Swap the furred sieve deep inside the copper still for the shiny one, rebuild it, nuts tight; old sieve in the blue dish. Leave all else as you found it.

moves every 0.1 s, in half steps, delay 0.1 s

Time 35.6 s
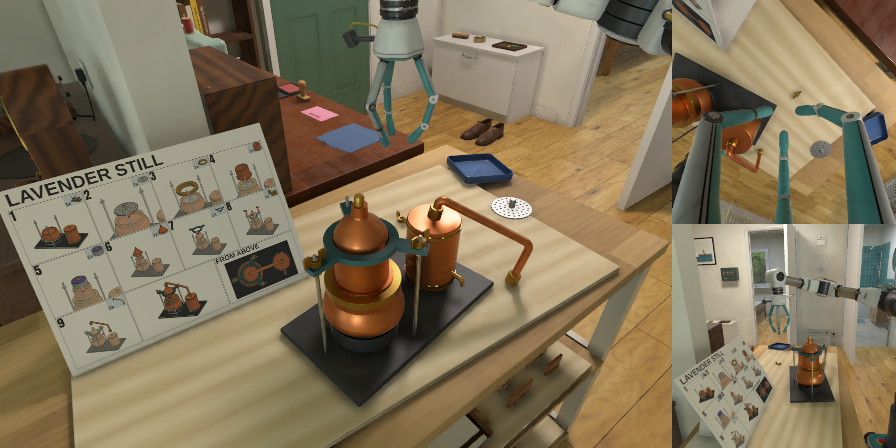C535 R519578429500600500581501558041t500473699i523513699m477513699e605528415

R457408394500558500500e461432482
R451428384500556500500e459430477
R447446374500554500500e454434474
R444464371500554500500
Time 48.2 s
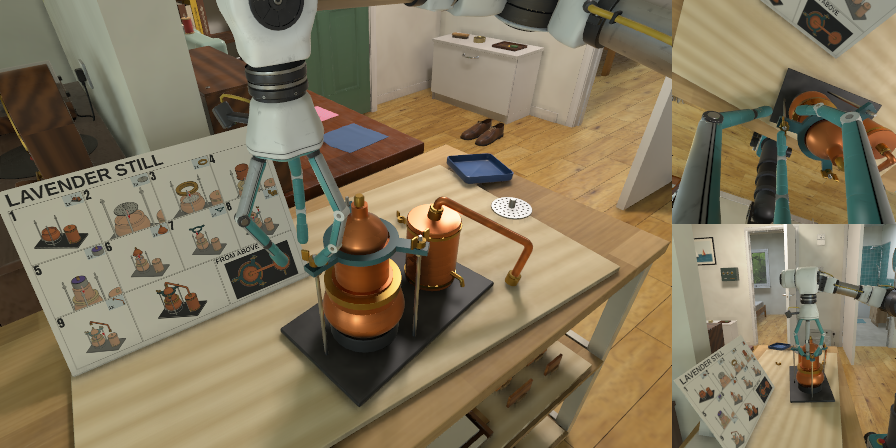C535 R484585357500600500585501553043t500473699i524514700m472507700e562519399

R551498488m504505500
R545498449m503503499
R533498433m501501500
R499498439e474492482
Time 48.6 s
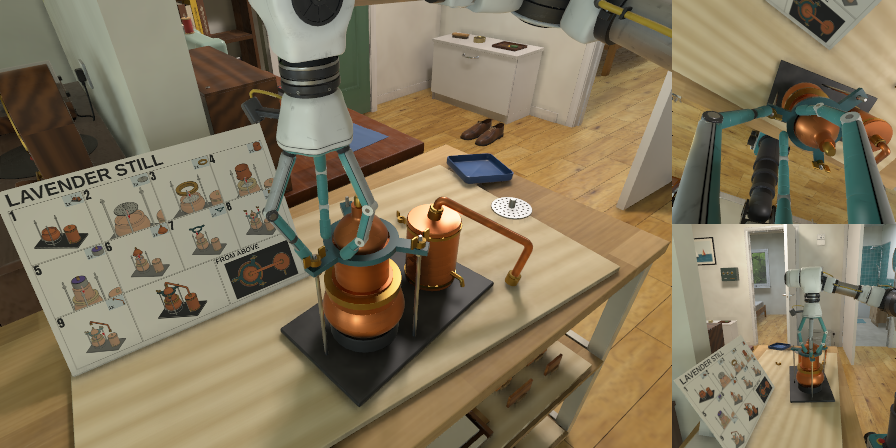C535 R491585354499600500585501553043t500472700i524514700m477514699e566518401

R466500453e458496473
R433498480m500499500
R428500501
R454498526
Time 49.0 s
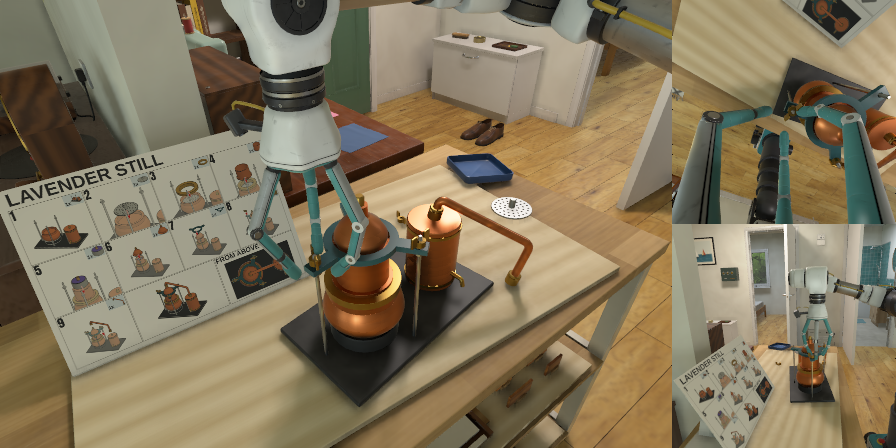C535 R482585349501600500585499553044t500473699i523519700m476514700e558518396

R486498548i502494500
R520498561i500496499
R539498560i500499500
R549498524
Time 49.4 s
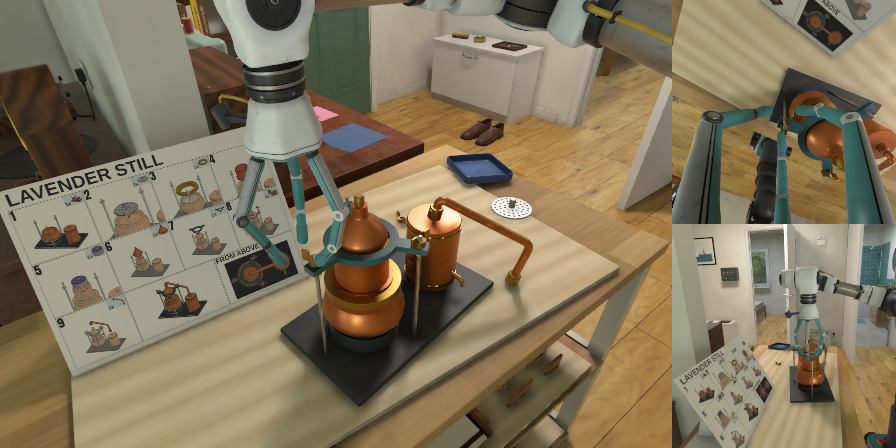C535 R483585357500600500585500553043t500473699i524513699m471507700e562519399

R553498487m504505500
R545496449m504503499
R533496433m501501500
R499498441
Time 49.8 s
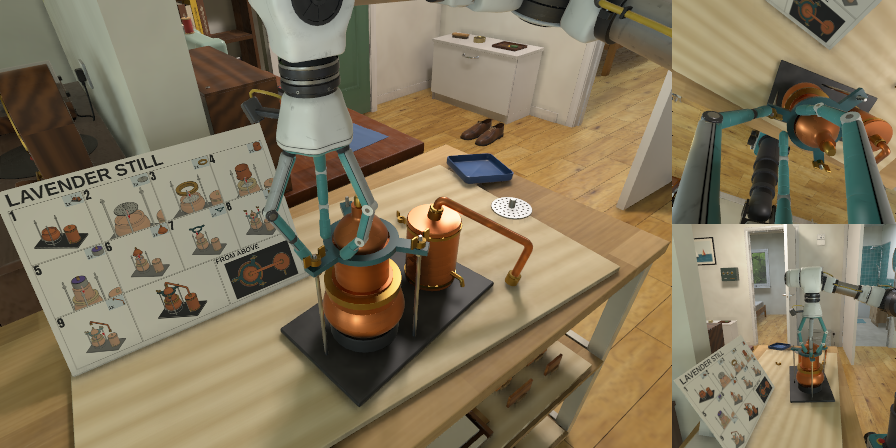C535 R491585354499600500585501553043t500471700i524513700m477514699e566518401

R465498457
R435498481
R429500498
R453498524
